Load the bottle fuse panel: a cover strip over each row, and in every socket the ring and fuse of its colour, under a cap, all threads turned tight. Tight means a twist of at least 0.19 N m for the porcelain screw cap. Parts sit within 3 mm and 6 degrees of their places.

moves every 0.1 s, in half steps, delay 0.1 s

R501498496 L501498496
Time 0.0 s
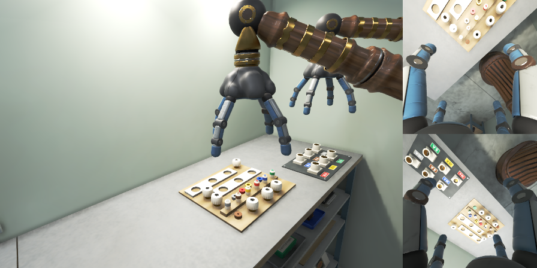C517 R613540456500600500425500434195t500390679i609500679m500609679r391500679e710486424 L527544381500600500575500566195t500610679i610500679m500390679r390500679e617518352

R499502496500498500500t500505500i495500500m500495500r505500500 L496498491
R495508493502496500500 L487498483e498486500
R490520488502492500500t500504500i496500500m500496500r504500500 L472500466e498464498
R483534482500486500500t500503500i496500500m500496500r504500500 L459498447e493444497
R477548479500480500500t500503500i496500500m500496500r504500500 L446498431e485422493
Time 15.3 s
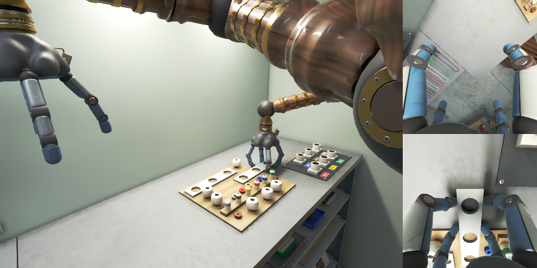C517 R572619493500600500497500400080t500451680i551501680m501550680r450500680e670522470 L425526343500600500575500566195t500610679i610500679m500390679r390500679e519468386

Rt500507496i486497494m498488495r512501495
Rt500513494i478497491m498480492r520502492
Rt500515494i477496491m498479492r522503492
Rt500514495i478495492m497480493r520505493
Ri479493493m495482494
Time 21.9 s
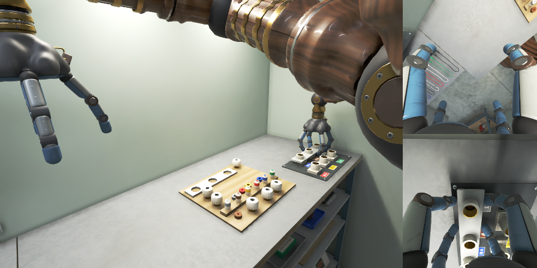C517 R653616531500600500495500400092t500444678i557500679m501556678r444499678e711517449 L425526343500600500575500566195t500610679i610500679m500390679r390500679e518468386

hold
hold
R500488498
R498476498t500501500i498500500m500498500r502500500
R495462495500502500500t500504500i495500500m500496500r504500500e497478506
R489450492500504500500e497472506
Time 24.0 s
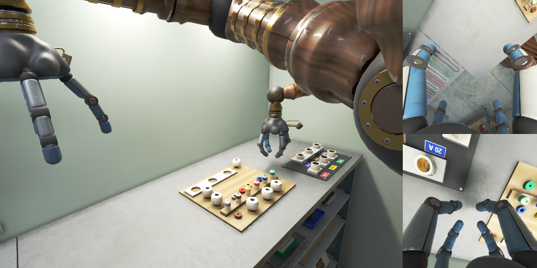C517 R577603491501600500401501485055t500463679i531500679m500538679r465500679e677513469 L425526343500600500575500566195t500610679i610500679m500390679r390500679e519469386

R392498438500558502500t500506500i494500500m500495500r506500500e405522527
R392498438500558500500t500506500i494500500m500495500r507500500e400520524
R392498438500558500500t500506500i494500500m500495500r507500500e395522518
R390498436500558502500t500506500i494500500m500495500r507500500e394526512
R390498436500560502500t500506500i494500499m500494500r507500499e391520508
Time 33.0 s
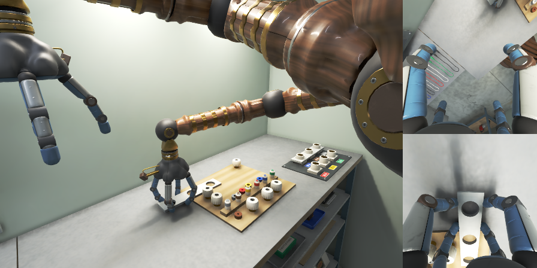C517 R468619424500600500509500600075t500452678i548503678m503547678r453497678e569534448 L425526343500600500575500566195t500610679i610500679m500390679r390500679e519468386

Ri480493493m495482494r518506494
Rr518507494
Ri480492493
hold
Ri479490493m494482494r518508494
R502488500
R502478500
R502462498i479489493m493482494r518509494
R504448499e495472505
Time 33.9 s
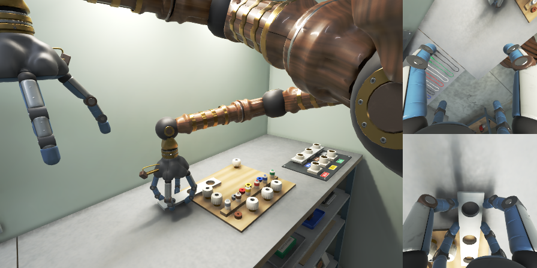C517 R468616424500600500509500600074t500453678i548503678m503547678r453498678e569532449 L425526343500600500575500566195t500610679i610500679m500390679r390500679e519468386

R508442502i479488493m492482494r518510494e502466511
R517446505
R538460513i480487492r518511493
R559476520
R584488530i479486492m491482493e569500546
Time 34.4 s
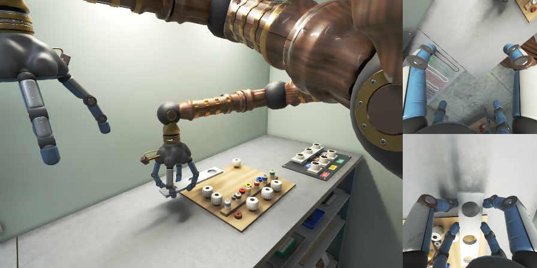C517 R473603426500600500509500600074t500453678i548503678m503547678r453498678e576526456 L425526342500600500575500566195t500610679i610500679m500390679r390500679e519468386

R603496536e586504551
R615498538i479486492m490482493r518511493e598506551
R621498539500498498500e605506547
R620498541e610504542
R620500541m489482494r518513493e610504533
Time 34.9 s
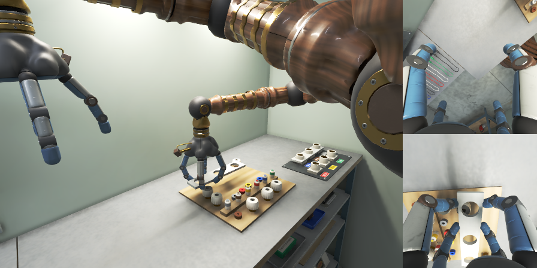C517 R503602436499600501508500600074t500453678i548502678m503547678r453498678e606527470 L425526343500600500575500566195t500610679i610500679m500390679r390500679e519468386

R620500541e615500528
R620498541e616500520
R620498541m488482493e616500512
R620498541e619496507
R620500541499498496500e618490500
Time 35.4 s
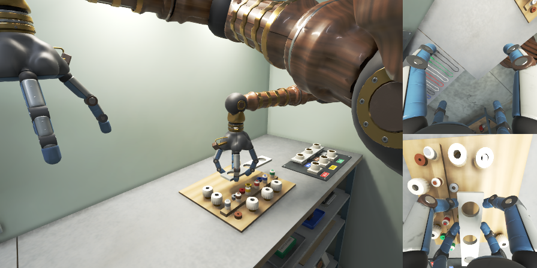C517 R536602448499600500508500600074t500453678i548502678m503547678r453499678e641527474 L425526343500600500575500566195t500610679i610500679m500390679r390500679e519468386

R618498541m487482493r518513493e620492492
R618496541e619490484
R618498541500500498500e621488476
R618498541e620486468
R619498539t501513495m486482493e613486461
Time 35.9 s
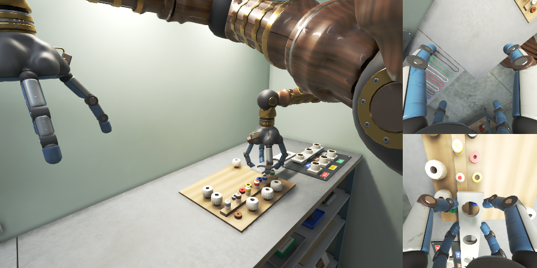C517 R569602459499600500507500600074t500453678i548502678m503547678r453499678e677524468 L425526343500600500575500566195t500610679i610500679m500390679r390500679e519468386

R619498539e606482455
R618498541e604484449
R618496541500498498500e598480444
R617496539e591480440
R611496538e581482440
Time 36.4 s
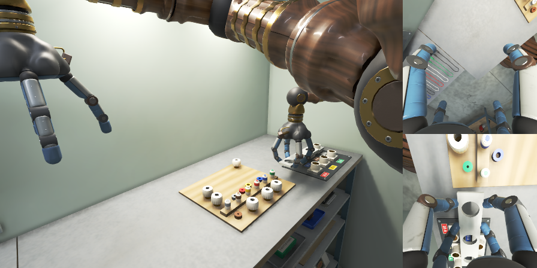C517 R602602471499600499506501600074t500453678i548502678m503547678r453498678e707519451 L425526343500600500575500566195t500610679i610500679m500390679r390500679e518468386

R603498534e564486445
R588498529e552486453
R571498522e538490462
R554504516e523496474
R538512513e513502484
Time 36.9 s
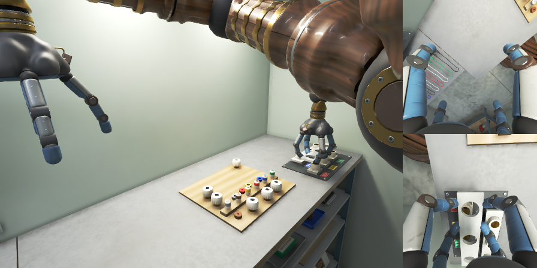C517 R627602479499600499506501600074t500453678i548502678m503547678r453498678e722517437 L425526343500600500575500566195t500610679i610500679m500390679r390500679e518468386

R523516506e505506493
R510512500
R502504498
hold
R501498496502498498500
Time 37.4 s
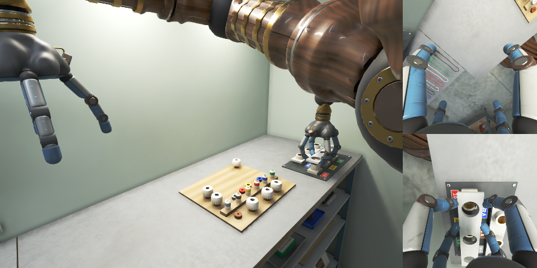C517 R631606481500600499506501600074t500453678i548502678m503547678r453498678e724518435 L425526343500600500575500566195t500610679i610500679m500390679r390500679e518469386

hold
R500496498
hold
hold
R498496498
R497496495
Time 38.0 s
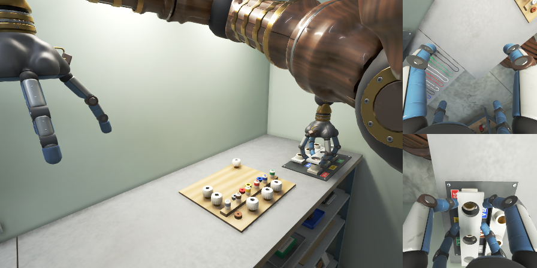C517 R631606481500600500505500600074t500453678i548502678m503547678r453498678e724518435 L425526343500600500575500566195t500610679i610500679m500390679r390500679e518469386

hold
hold
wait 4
R499498494
R500502492
R500510492t501513496m486482493
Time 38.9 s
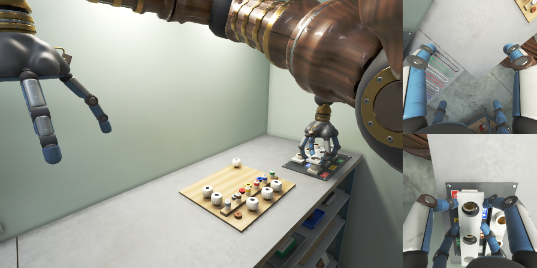C517 R631606480500600500505500600074t500453678i548502678m503547678r453498678e724518435 L425526343500600500575500566195t500610679i610500679m500390679r390500679e518469386

R501516494t501513496
R501516496t501513496
R500510498t501513495
Rt501514495
R498498498t501513495
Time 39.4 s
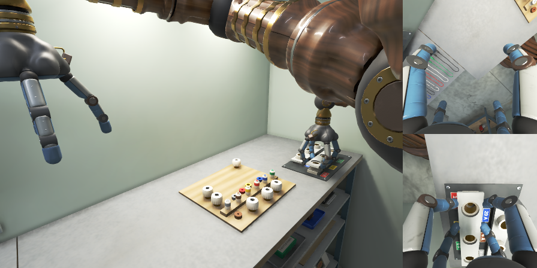C517 R631610480500600500505500600074t500453678i548502678m503547678r453498678e723520435 L425526343500600500575500566195t500610679i610500679m500390679r390500679e518469386

Rt501513496
Rt501513496
R500498498t501513496
R500504498t501513495
R501512496t501513495
R501518496t501513496
R500520498t501513496
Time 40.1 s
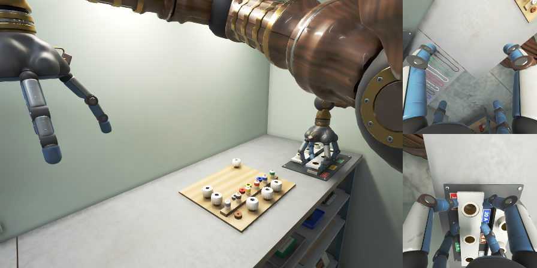C517 R631612479500600500505500600075t500453678i548502678m503547678r453499678e723522435 L425526343500600500575500566195t500610679i610500679m500390679r390500679e518469386

R500516498t501513496
R500510498500500500500t501510497i484495495m495486496r514504496
Rt500503499i495496499m496495499r505503499
Rt500499500i501500500m500501500r499500500
Rt500499500r498501500
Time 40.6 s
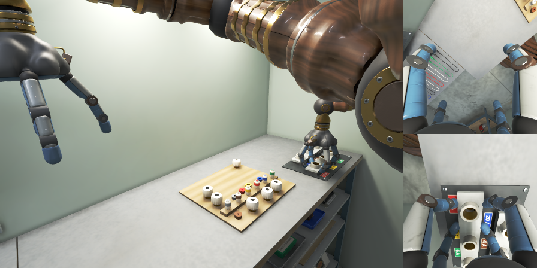C517 R631616480500600500505500600076t500452678i549503678m503547678r453497678e723524435 L425526343500600500575500566195t500610679i610500679m500390679r390500679e518468386

Rt500498500i501499500m499502500r498501500
Rt500498500i502499500m499502500r498501500
Rt500495500i505498500m498506500r494502500
Rt500494500i506497500m497508500r493502500
Rm497506500
hold
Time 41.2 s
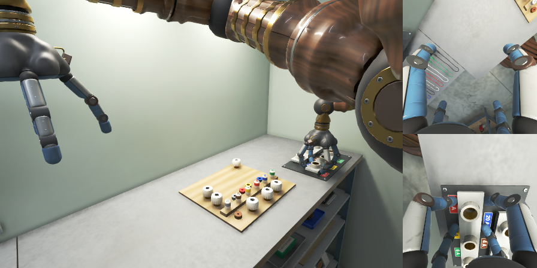C517 R631616480500600500505500600092t500444678i556501679m501556678r445499678e723524435 L425526343500600500575500566195t500610679i610500679m500390679r390500679e518469386

Rt500500501m499500501r499501501
hold
Ri500499500
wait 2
R501490496e497490506
R499478496t500503500i498500500m500497500r503500500
R495462495500498500500t500509500i492500500m500491500r509500500
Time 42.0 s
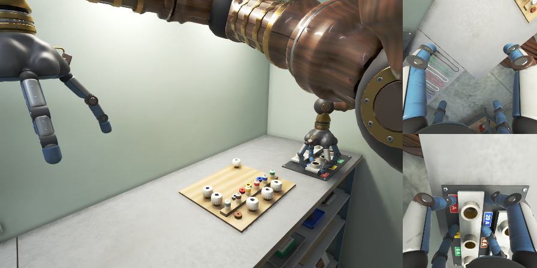C517 R631614479500600500505500600091t500445679i556500679m500555679r444500679e723522435 L425526343500600500575500566195t500610679i610500679m500390679r390500679e518468386

R489450494500492500500t500513500i488500500m500487500r513500500
R470448486500480500500t500513500i488500501m500487500r513500500
R447456478500470500500t500513500i488500500m500487500r513500500
R422474469500460500500t500513500i488500500m500487500r513500500e449484555
R406488461500454500500t500513500i487500500m500487500r513500500e428492568
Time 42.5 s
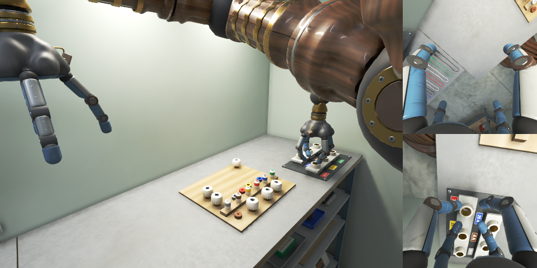C517 R619603475500600500483500598052t500465679i539500679m500537680r462500679e717516443 L426526343500600500575500566195t500610679i610500679m500390679r390500679e518469386

R392496457500452500500t500506500i487500500m500493500r506500500e415502573
R385498453500452500500t500504499i494500499m500494499r507500499e402506575
R381498451500452500500m500497499r502500499e392508573
R381498451500452502500t500505498i496500497m500493497r507500497e386510566
R381500451500452502500t500501500i498500500m500498500r502500500e383510559
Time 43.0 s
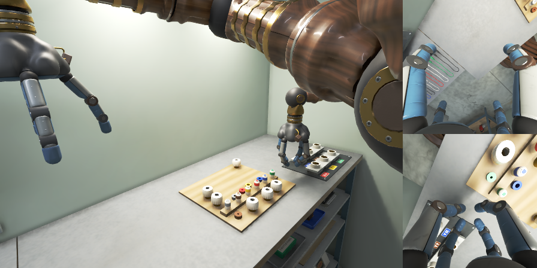C517 R588603464501600500440500580033t500474678i529500678m500527678r472500678e690517463 L425526343500600500575500566195t500610679i610500679m500390679r390500679e519468386

R381498453500452502500t500501499i497500499m500497499r503500499e372506553
R383498453500452500500t500504498i493500497m500493497r507500497
R389498454500452500500t500499500i501500500m500501500r499500500
R400498458500452502500t500501500i498500500m500498499r502500499
R415498463500454502500t500503499i496500499m500495498r505500498e406502514
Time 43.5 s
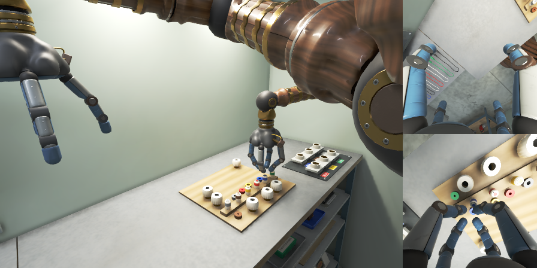C517 R556603452501600500410501545028t500475677i525500677m500523677r476500677e656518474 L425526343500600500575500566195t500610679i610500679m500390679r390500679e519469386

R432498471500456502500t500505498i492500497m500492497r508500497e421494509
R447498478500458502500t500496502i503500503m500505503r496500503
R465498483500470502500m500508504
R478498490500482502500i506500503
R491498494r497500501
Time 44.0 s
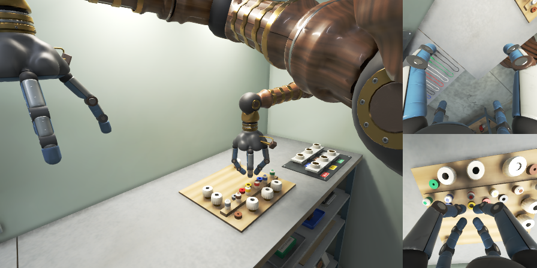C517 R543603447501600500401501513032t500473679i525500679m500525679r475500679e642517476 L425526343500600500575500566195t500610679i610500679m500390679r390500679e519468386

R499498496500498500500i501500500
hold
R500498498
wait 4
R500508498t500505500i495500500m500495500r505500500
R500518500
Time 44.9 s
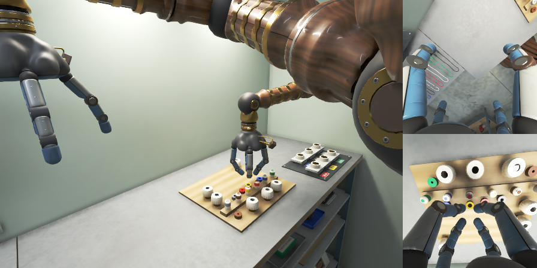C517 R543603447501600500401501512033t500473679i526500679m500526679r474500679e641518476 L425526343500600500575500566195t500610679i610500679m500390679r390500679e519468386

R500532498t500505500i495500500m500494500r505500500
R500542498t500501499i498500499m500498499r502500499e494524497
R500540498t500505498i494500497m500493497r507500497e494522497
R500530498t500502500i498500500m500498500r503500500e496514499
R501520496t500502500i497500499m500496499r503500499e496512499
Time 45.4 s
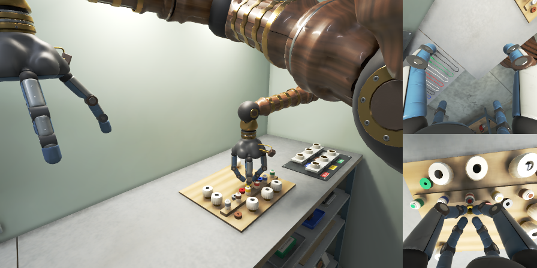C517 R543613447501600499401501512018t500480678i519500677m500518678r481500678e641523475 L425526343500600500575500566195t500610679i610500679m500390679r390500679e519468386

R500512498t500505498i492500496m500491496r508500496
R498504502t500501500i499500500m500499500r501500500
R495500505t500503498i496500498m500496498r504500498
R488498510t500504498i493501497m500494497r507500497
R485498515
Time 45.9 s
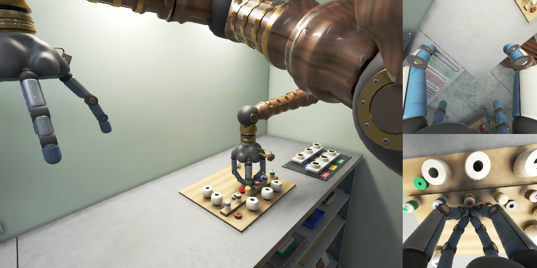C517 R542615448501600499401501512010t500484677i516500677m500514676r485500677e640524475 L425526343500600500575500566195t500610679i610500679m500390679r390500679e519468386

R488498512t500502499i494501497m500495497r506500497
R491498506m500496498
R496494501t500499500i497500498m500499499r503500498
R498490500t500496501i503500500m500505501r497500500
R501484496t500489503i511500502m500513503r489500502
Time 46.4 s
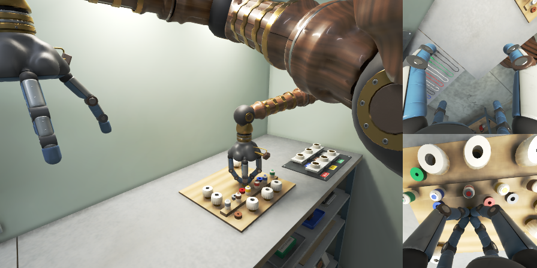C517 R539615451501600499401501512009t500484676i516500677m500513676r485499677e638523475 L425526343500600500575500566195t500610679i610500679m500390679r390500679e519468386

R503480494t500494502i507500502m500509503r492501502
Rt500492501i509500502m500510502r490500502
hold
hold
hold
